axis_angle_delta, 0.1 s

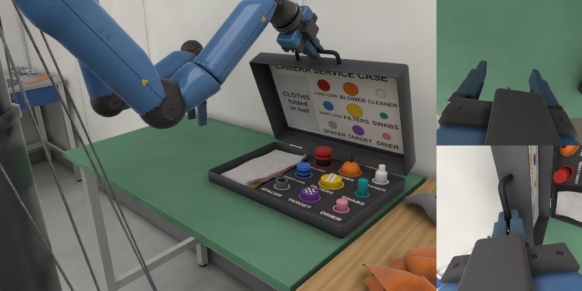R 655 80 350, 63 46 -63, -51 -37 -78, 10. L 361 404 106, -1 0 -100, 36 -93 0, 78. Base. Camera 315 -881 498, 8 93 -36, 99 -11 -6

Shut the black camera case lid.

right position: -0.2 0.0 0.1; rotation: -0.95 0.30 -0.02 0.5; gripper: 0.0
left position: -0.1 0.0 0.0; rotation: -0.02 -1.00 0.01 0.1
base: 0.0 0.0 0.0
